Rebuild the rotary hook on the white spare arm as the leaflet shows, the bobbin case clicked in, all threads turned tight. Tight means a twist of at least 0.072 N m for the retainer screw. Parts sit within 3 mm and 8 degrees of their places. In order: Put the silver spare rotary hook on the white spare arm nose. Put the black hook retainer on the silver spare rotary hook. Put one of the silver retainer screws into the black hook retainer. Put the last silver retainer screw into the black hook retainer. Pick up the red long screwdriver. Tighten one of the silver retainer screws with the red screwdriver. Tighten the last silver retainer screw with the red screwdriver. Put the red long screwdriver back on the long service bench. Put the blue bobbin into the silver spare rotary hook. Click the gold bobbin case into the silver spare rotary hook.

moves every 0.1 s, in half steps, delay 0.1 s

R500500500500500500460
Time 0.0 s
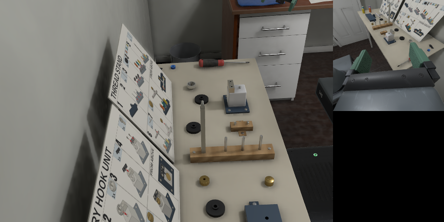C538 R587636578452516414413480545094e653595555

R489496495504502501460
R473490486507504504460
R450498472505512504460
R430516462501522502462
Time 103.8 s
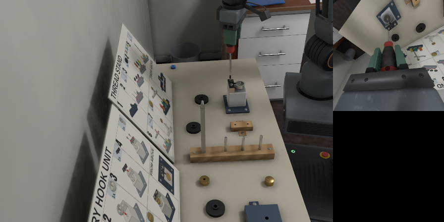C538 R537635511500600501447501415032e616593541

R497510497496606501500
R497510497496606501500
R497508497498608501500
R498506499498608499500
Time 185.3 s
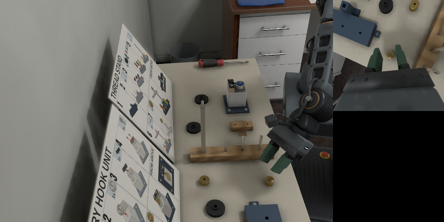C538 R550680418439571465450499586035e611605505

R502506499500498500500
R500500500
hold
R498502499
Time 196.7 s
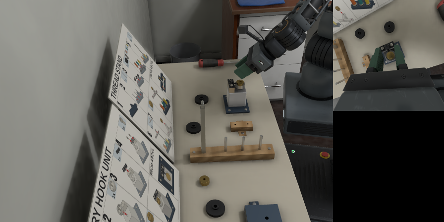C538 R543660507431571517524500597031e634593552

R551444490
R552450488
R545456489
R534468491
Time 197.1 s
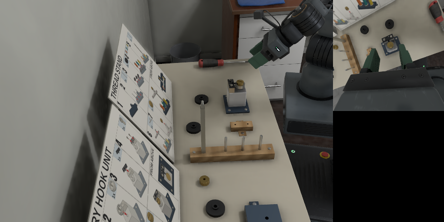C538 R554648504431570517524500597050e639594560

R525476493
R515488498
R504496499
R500500500
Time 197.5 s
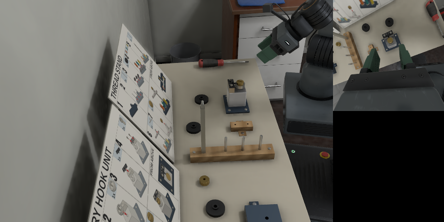C538 R558643503431570517524500597050e640595564

hold
hold
hold
hold
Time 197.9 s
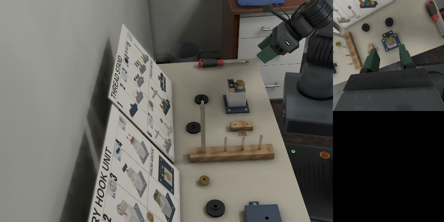C538 R558643503431570517524500597050e640595564

hold
hold
hold
hold
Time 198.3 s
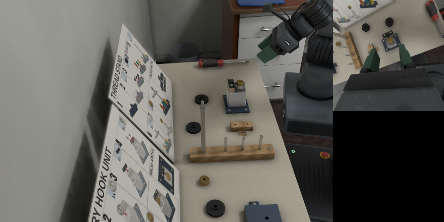C538 R558644503431570517524500597050e640595564

done
